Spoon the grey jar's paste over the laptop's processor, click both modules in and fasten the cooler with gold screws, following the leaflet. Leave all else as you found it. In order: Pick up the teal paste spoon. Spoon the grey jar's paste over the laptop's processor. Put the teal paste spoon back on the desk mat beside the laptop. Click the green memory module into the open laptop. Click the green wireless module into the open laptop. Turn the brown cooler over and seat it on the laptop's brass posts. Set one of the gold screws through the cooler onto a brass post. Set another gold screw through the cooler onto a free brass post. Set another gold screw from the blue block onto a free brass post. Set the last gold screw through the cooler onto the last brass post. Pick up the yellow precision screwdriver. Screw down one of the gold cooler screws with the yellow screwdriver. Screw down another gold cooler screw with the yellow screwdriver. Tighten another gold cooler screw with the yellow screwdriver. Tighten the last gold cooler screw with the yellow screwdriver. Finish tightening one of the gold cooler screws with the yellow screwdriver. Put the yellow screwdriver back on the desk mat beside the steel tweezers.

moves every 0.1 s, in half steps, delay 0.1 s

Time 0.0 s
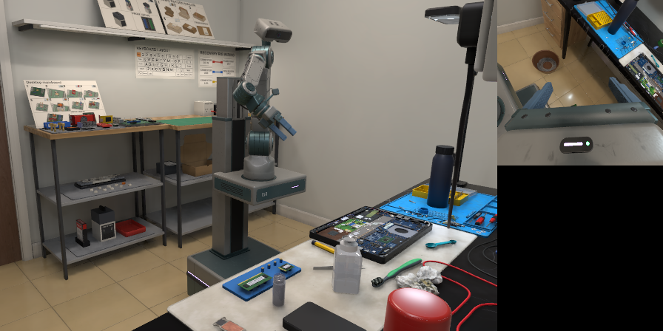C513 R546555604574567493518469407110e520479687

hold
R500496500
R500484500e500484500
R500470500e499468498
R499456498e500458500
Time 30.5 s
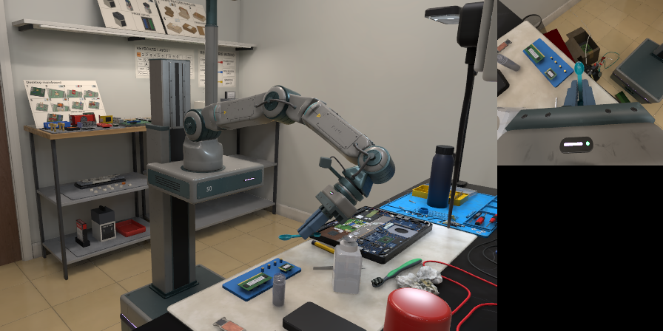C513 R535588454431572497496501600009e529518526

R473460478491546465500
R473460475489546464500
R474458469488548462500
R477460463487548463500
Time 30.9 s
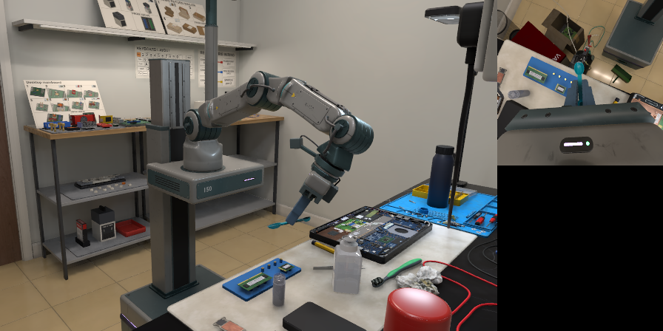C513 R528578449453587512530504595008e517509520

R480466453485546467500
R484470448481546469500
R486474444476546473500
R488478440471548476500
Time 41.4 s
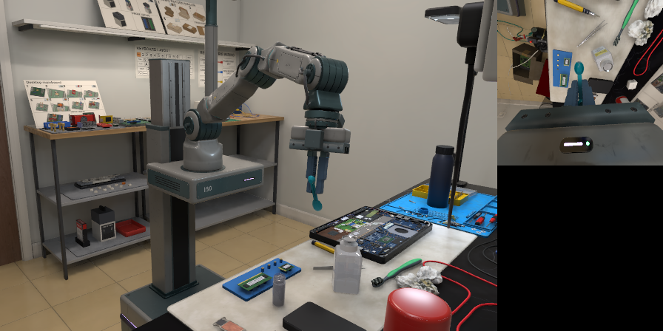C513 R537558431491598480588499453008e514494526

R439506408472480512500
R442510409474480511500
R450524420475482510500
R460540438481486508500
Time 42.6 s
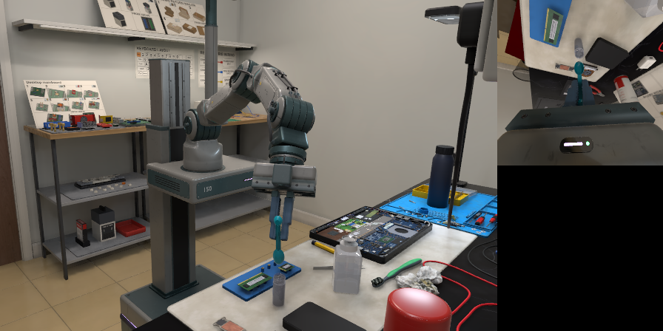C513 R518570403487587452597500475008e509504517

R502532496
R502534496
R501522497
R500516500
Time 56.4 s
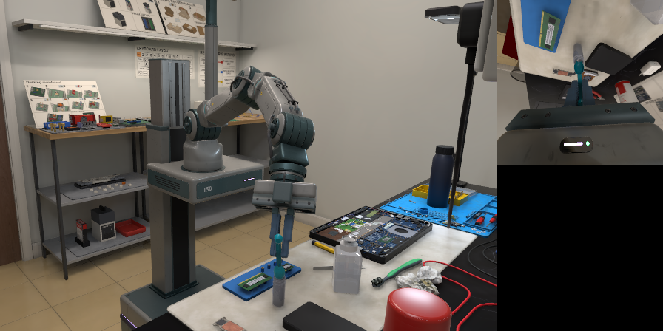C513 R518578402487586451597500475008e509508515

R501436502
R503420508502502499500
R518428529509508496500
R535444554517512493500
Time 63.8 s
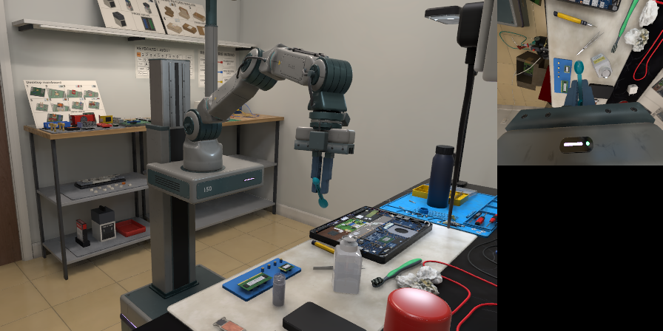C513 R540558434493599485587499450008e514495525

R438502409472478512500
R438506407472478512500
R442508409472480512500
R453522421475482510500
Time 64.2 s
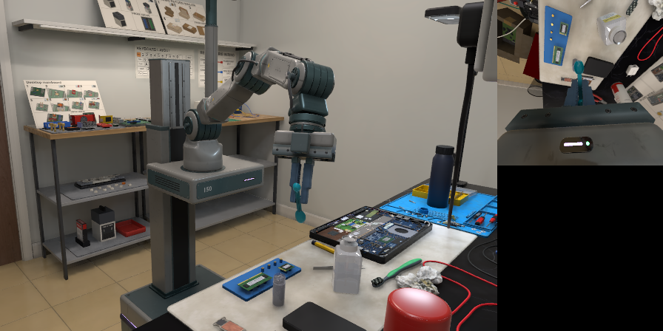C513 R526558415488593465594499465008e510499520

R461540437481486508500
R478554464488492504500
R494556487
R500536500
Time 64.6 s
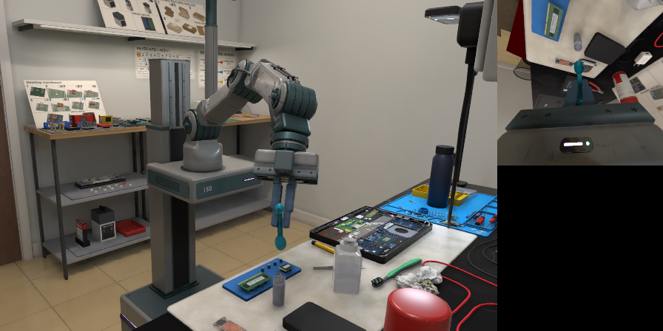C513 R518566402487587452597501475008e507504516

R501514502
hold
hold
hold
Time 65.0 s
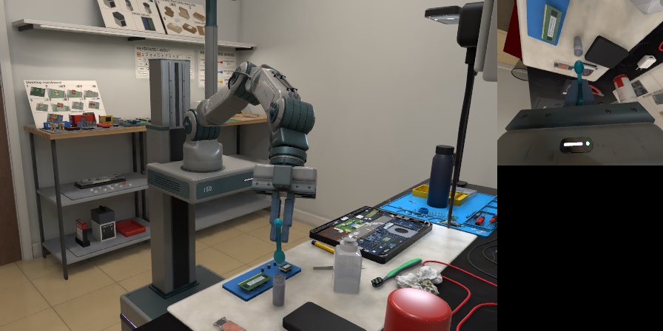C513 R518571402488586451597500475008e508505516

hold
R499516498
R498530497
R498534497
R499524498
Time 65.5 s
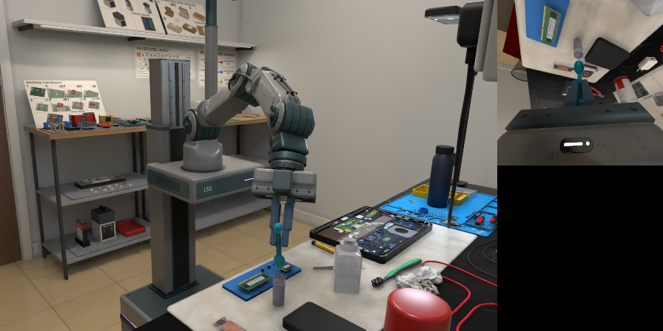C513 R518574402488586451597500475008e508506515

R500518500
R500516500
hold
hold
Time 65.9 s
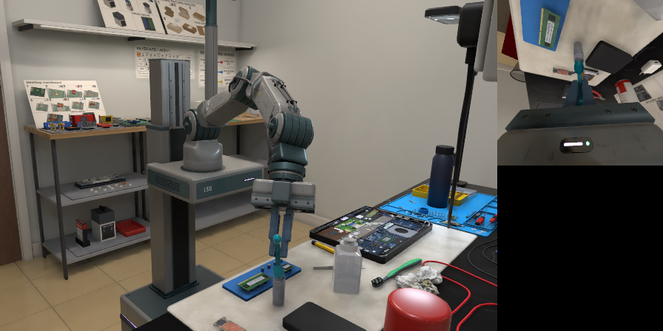C513 R518578401488586451597500475008e508508514

hold
R500486500
R500466500
R501436502
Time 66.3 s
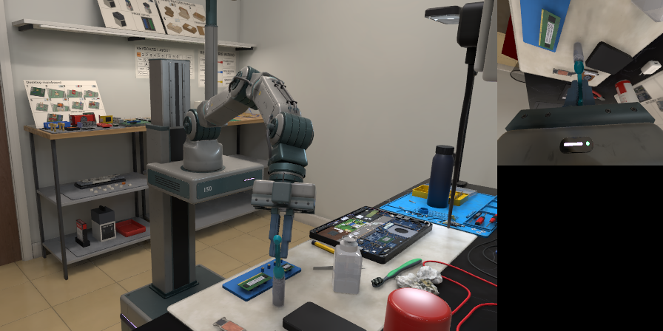C513 R518577401488587452597500475008e508508515

R503420508503502501500
R518426529509506496500
R536446556517512493500
R551468581523518491500e526474531
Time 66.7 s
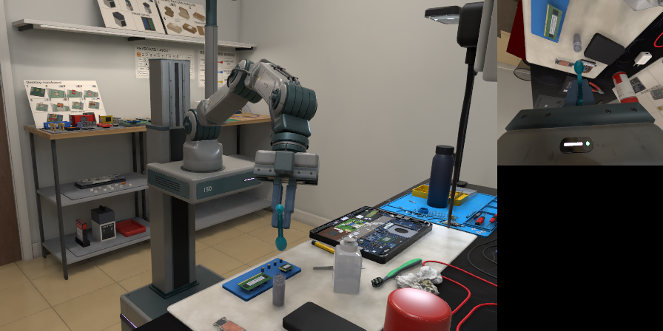C513 R519563404488588454596500473008e507503517

R560484595526522489500
R565494601530524487500
R566496600531524486500
R570504595530524487500
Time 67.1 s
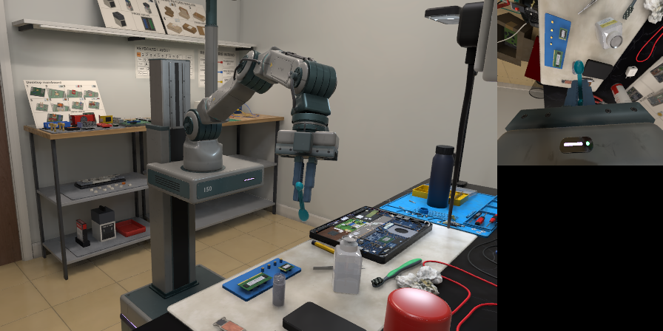C513 R530558420489594469592498461008e512497523

R573514588530524487500
R578526582527524486500
R583536574523524484500
R587546566520524484500
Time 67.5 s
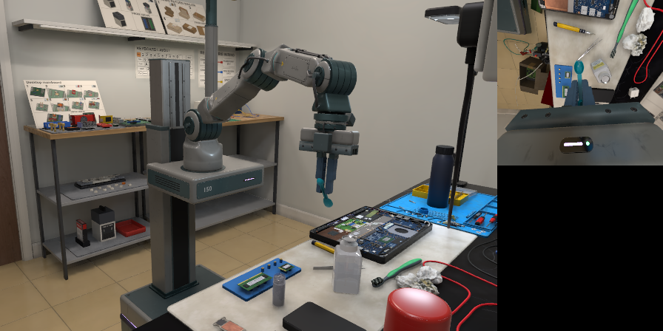C513 R547560441496600493582499443008e516496527

R587554559519524485500
R588560551516524484500
R588562546516524484500
R584566544516522484500
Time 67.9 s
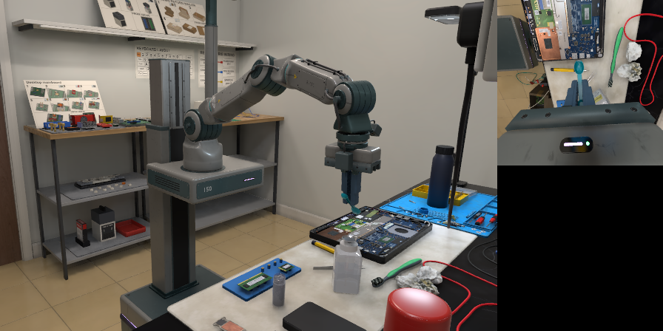C513 R565571454507600506571499430008e522500529

R575570543513520487500
R555568535507512493500
R531558525
R513538513
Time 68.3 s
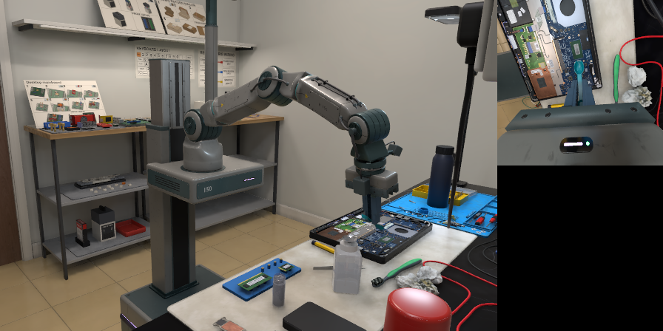C513 R581586463516598513561501421008e527508529

hold
hold
hold
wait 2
R501508497501500497500
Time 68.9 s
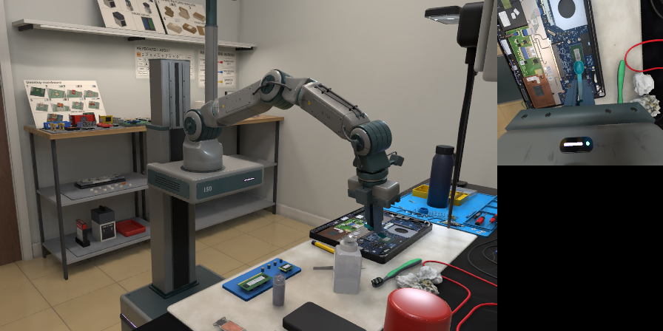C513 R582590464516598513561500421008e528509529

R502518496
R502518499
R504508502
R503500505
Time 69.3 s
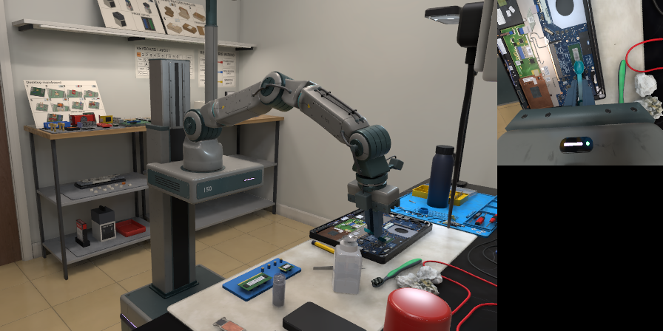C513 R583593464517598513561500421008e528511528

R506502505
R506502505
R506502505
R505502507
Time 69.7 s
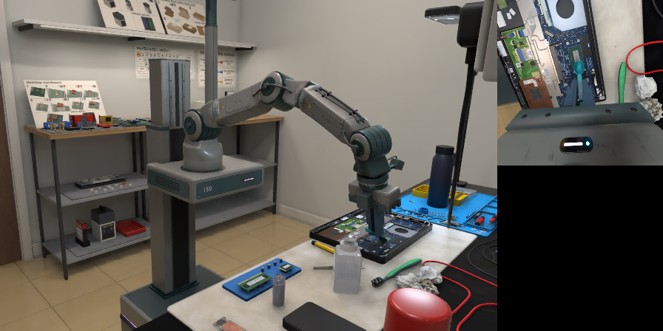C513 R584593465518598513561500421008e529510529

R505502507
R507502507
R508502509
R510502510
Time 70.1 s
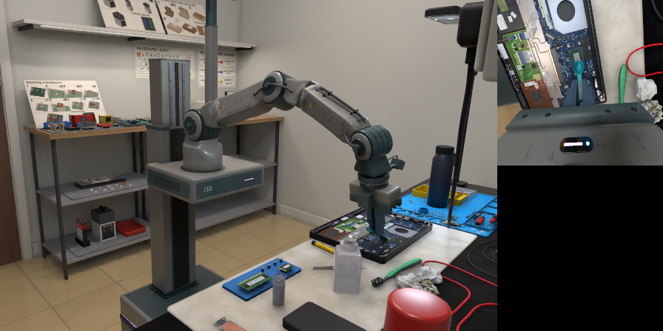C513 R585593466517598513561500420008e529510530

R511502512
R510502510
R508502509
R505502507
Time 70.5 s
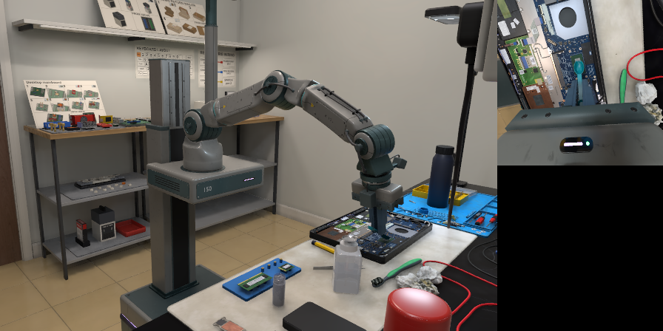C513 R587593468518598513561500421008e530510531

R500502507
R497502502
R493502497
R490502492
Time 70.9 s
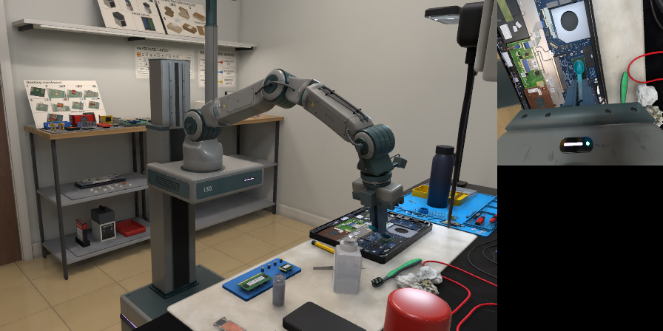C513 R587593469518598513561500421008e530509532

R488502489
R490502490
R490502490
R492502491
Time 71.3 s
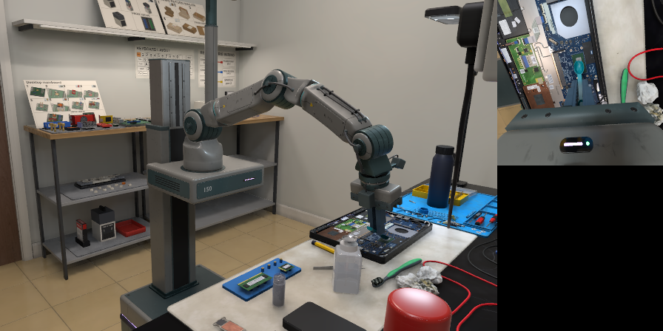C513 R585593468518597514561500421008e530509530

R492502491
R492500491
R490500490
R492500491
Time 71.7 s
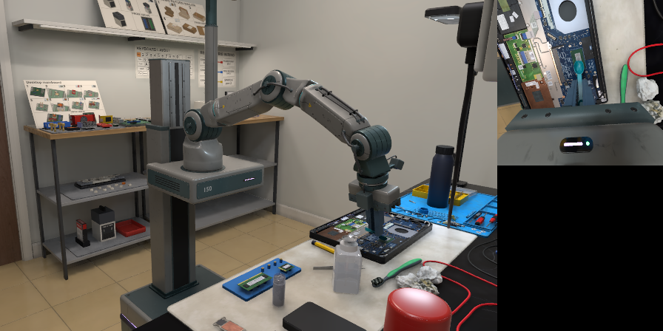C513 R584593466518598513561500421008e529509529

R493500493
R494500495
R498500497
hold
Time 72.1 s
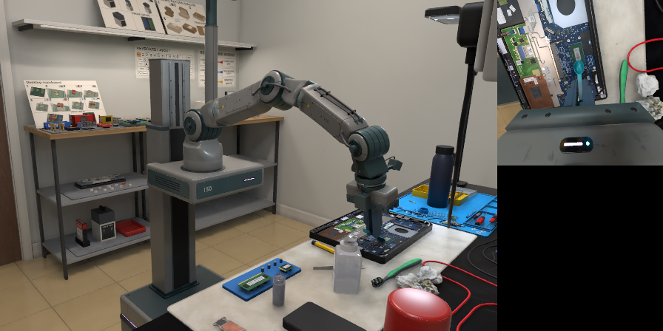C513 R582593464517598513561500421008e528510529

hold
hold
hold
R493478497500498500500e501492504
R488458494500490500500
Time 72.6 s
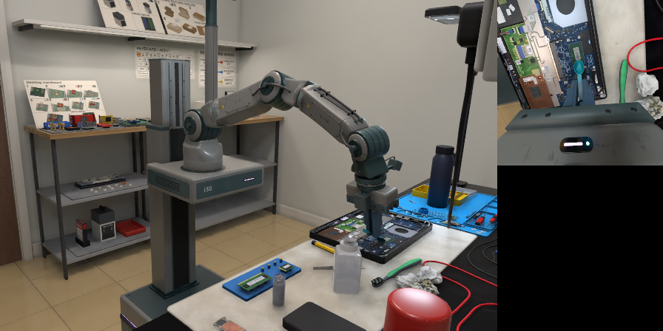C513 R582593464517598513561500421008e528510528

R476456490498470501500
R467470487498448501500
R463476484500436500500
R457478483500434500500
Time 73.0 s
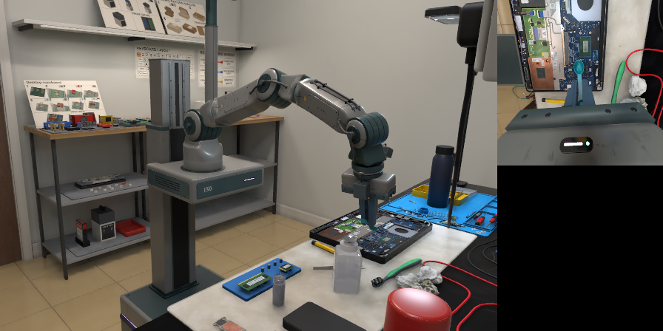C513 R578586462514598516576500435008e526508527

R455482485498434501500
R457484486498434501500
R458488488502434503500
R457492491505434504500
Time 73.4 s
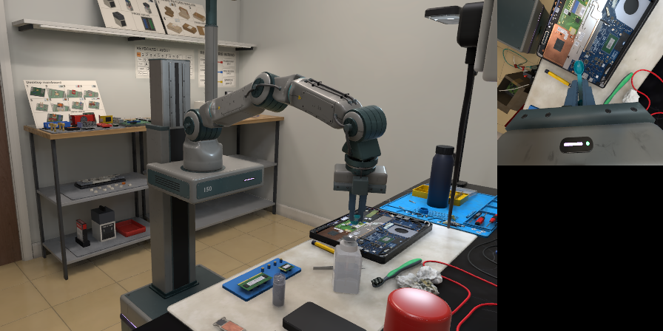C513 R568581459504598521599499484008e522511522

R458498495508434504500
R459500497511434505500
R460504498512434506500
R461506496512434506500
